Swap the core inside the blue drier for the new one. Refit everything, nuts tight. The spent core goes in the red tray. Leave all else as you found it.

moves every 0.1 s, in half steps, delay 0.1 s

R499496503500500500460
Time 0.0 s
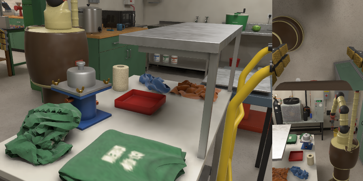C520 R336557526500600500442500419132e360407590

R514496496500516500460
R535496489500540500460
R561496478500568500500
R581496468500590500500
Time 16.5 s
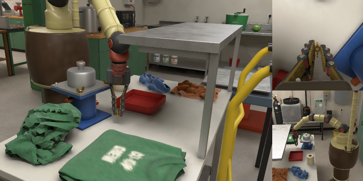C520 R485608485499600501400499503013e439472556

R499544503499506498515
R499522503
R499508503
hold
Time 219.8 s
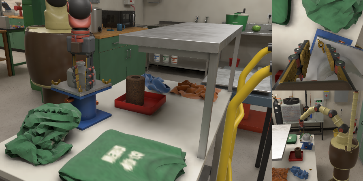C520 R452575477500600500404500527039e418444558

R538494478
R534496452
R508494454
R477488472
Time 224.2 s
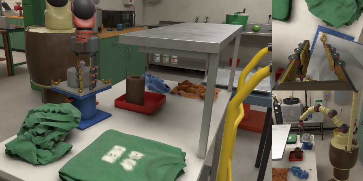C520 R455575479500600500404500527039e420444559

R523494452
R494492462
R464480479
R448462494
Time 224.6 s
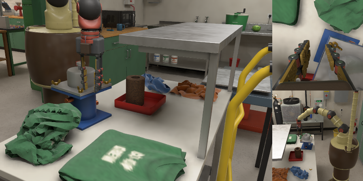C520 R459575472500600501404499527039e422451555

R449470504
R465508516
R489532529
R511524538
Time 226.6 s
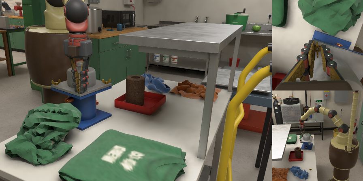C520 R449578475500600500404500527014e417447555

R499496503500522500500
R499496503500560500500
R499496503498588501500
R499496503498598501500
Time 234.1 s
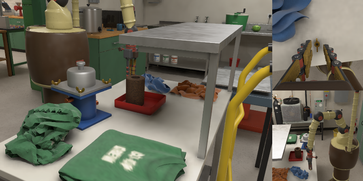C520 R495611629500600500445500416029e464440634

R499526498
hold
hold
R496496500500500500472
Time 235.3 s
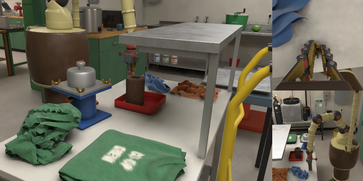C520 R495617629500600500445500416014e467447633

hold
R496466498500494500500
R492434491500486500500
R482408469500472500500
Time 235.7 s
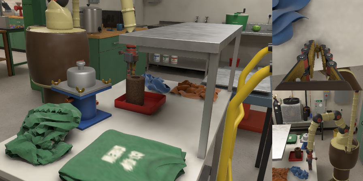C520 R495613629500600500448500415014e466445633

R466402446500462500500
R458406425500458500500
R450420411501456502500
R447434401499456503500
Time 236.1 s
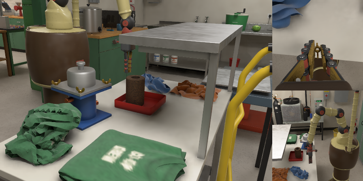C520 R488594617501600500472500404014e454428628

R445442398499456503500
R443450395498456501500
R439454392498456501500
R438458390498456501500
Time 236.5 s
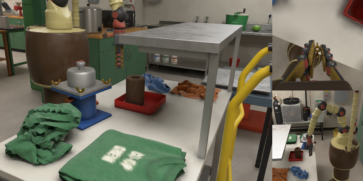C520 R478583595501600501504501400014e441419616

R438462390497456502500
R438466390497456502500
R438468388499456503500
R438470388499456503500
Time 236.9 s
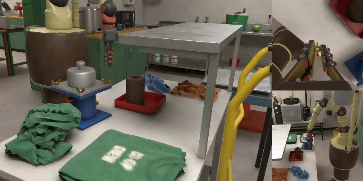C520 R465576573501600501535500406014e429414606

R437474386498456501500
R437476386498456501500
R437476389498458501500
R442480397497460502500
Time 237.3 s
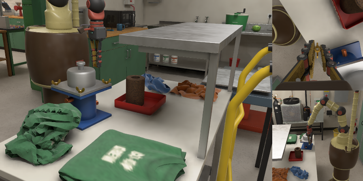C520 R453571549501600501562501422014e420413596

R448484408497464502500
R460488428498472501500
R471490450498480501500
R486492476498488501500
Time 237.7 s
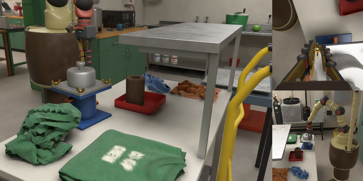C520 R444569531501600501578500438014e414415587

R494494494
hold
hold
hold
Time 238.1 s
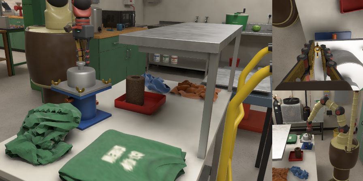C520 R443568529500600500581500441014e413415586

hold
R502498503
hold
hold
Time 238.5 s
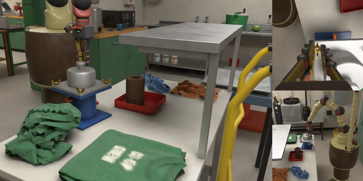C520 R443568529500600500581500441014e413415586

hold
R491512493
R484526484
R486528488
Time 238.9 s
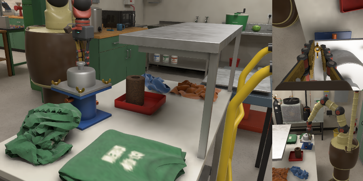C520 R442570528500600501581501441014e413416585

R494518494
R499512503
R500508504
R500504504
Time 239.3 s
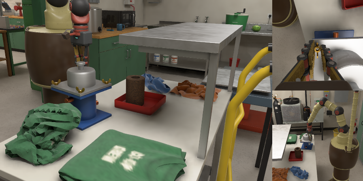C520 R441575527500600501581500441014e414420581

R499504503
hold
hold
hold
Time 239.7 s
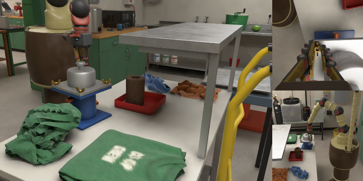C520 R441576527500600500581500441014e414421581

R499496503
hold
R499498503
R499502503
R499504503
hold
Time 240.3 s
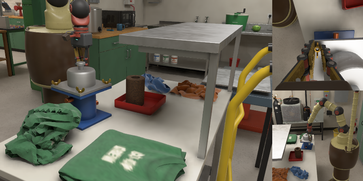C520 R441577527500600500580500441014e414421581

R499500503500524500500
R499500503500564500500
R498500504498594501500
R498500504498606501500
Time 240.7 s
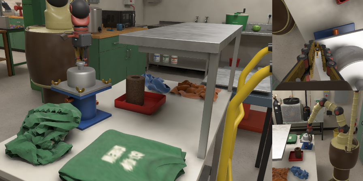C520 R441577527500600500567500426014e414421580

R498500504500608500500
R498500504500608500500
R498500504500608500500
R498500504500608500500
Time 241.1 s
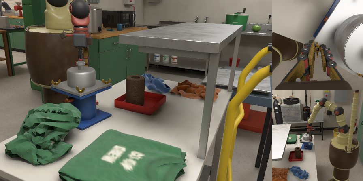C520 R441577527500600500497500400014e414421580

R498500504500584500525
R499500505500544500500
hold
hold
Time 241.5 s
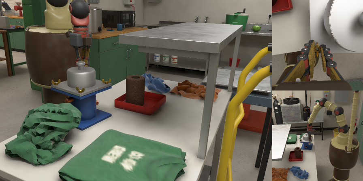C520 R441577527500600500443500418014e414421580

hold
hold
hold
hold
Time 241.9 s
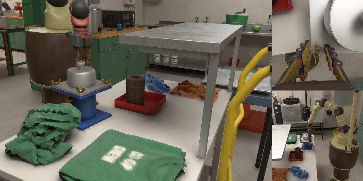C520 R441578527500600500443500418037e414421580

hold
hold
R494490513
R484476532
R484472547
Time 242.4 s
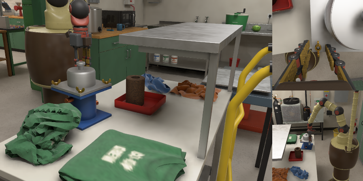C520 R440577527500600500443500418039e414421581

R498482548
R523494540
R552498525
R555498507
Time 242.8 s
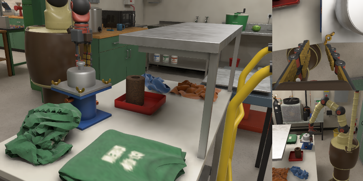C520 R440574536501600499443500418039e413416587

R534492482
R507480461
R490464452
R482476457
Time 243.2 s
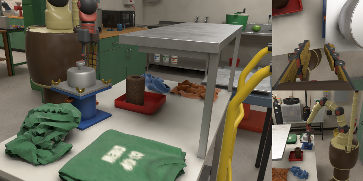C520 R447572532500600500443500418038e417418586

R476512475
R469532502
R459520529
R466500545
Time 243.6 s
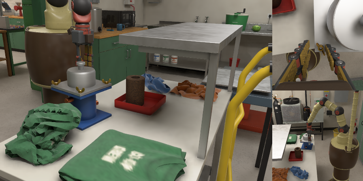C520 R442574528500600501443501418039e414419583

R487494549
R519496540
R550498526
R555496507
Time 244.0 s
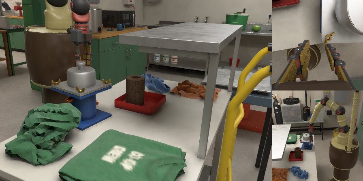C520 R440574536501600499443500418039e413416587

R535492484
R508480463
R492464451
R483474455
